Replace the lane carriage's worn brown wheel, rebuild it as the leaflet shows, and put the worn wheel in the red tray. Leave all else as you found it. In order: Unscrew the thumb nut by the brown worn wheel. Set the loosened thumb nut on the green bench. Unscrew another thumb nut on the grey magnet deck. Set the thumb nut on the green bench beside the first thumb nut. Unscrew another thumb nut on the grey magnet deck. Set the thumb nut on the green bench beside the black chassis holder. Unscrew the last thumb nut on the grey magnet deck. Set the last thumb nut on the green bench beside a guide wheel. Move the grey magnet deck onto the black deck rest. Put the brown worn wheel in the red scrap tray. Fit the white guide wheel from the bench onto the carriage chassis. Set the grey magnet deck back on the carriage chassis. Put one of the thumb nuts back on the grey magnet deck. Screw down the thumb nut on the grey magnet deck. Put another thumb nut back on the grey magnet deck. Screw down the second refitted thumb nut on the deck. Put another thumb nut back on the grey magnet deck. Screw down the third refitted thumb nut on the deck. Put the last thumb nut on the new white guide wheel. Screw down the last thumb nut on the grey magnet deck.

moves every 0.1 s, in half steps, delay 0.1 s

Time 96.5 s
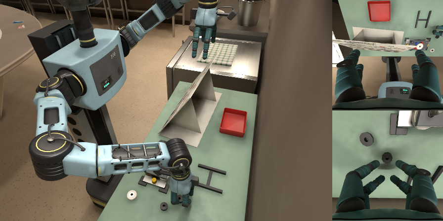C542 R508667335510599496536500593034t519475631i519525631m481518629r481482629e428596326 L530582426500600500463500407111t519566631i519434631m481434631r481566631e501561488

R488452622500542500500i500499500r500496501
R487478640500548502500m500503501r500497501
R487490648502552502500
R485496652502554500500e561486534
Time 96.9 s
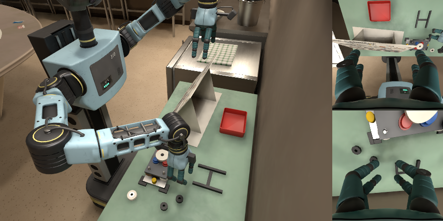C542 R507659352509599493555501584033t519475631i519525631m481523631r481477631e432593328 L530582426500600500463500407111t519566631i519434631m481434631r481566631e501561488

R485504650502552500500e567488540
R485520632502546500500e563494540
R486538608502538500500
R489546572
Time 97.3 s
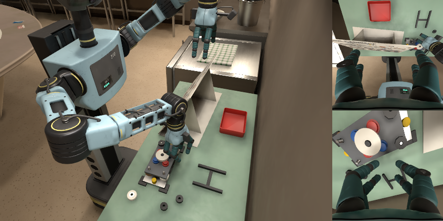C542 R505660373507599491575500566033t519475631i519524631m481524631r481476631e442591334 L530582426500600500463500407111t519566631i519434631m481434631r481566631e501561488

R493542540
R495528516
R498516506500502500500
R498506502
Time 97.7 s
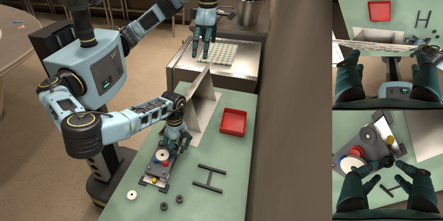C542 R504667380506599491580500560033t519475631i519524631m481524631r481476631e445593336 L531582426500600500463500407111t519566631i519434631m481434631r481566631e501561488

hold
hold
hold
Rt500506500i500495500m500494500r500506500
R496498500t500511500m500490500
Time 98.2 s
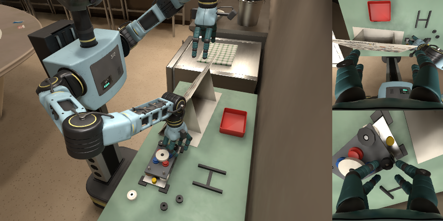C542 R504667380506599491580500560033t519475631i519524631m481524631r481476631e445594336 L531582426500600500463500407111t519566631i519434631m481434631r481566631e501561488

Rt500507500i500495500m500495500
Rt499500500i500495500m500495500r500506500
R500500502500496500500t500502500i500498500m500499500r500502500
R500500502500490500500t500514495i500481493m500482493r500518493
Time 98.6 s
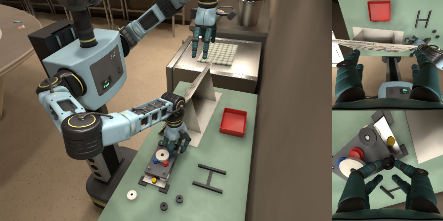C542 R504667380506599491580500560024t519480632i519520632m481517631r481483631e445594336 L530582426500600500463500407111t519566631i519434631m481434631r481566631e501561488

R502500504500478500500t500526488i500466481m500467481r500532481
R502498504500462500500t500531482i500459472m500462473r500538473
R504498508500444500500t500527486i500463477m500476483r500525483
R506498510500424500500t500525487i500464479m500477485r500523485e498500498
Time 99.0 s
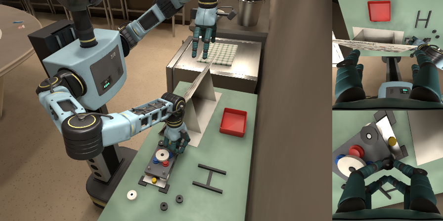C542 R504667380507599492572500569018t519484630i519518631m481504626r481495627e444594336 L531582426500600500463500407111t519566631i519434631m481434631r481566631e501561488

R505498516500400500500t499524489i500465480m500479487r500522487e498500498
R505498518500380500500r500521487e500500500
R503498522500366500500t498523489i500466481m500480487e498504498
R499498522500358500500i500467482m500480488r500520488e498506498
